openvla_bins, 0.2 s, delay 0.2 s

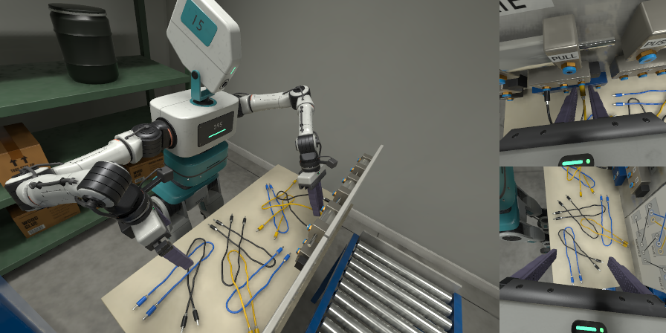R -188 189 573, 19 62 76, 60 54 -59, 128. L 256 161 847, 25 92 31, -61 40 -69, 28. Base. Camera 764, 14 -80 -59

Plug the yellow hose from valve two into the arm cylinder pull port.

128 128 128 128 128 128 255 127 124 127 128 128 128 55 128 128 128
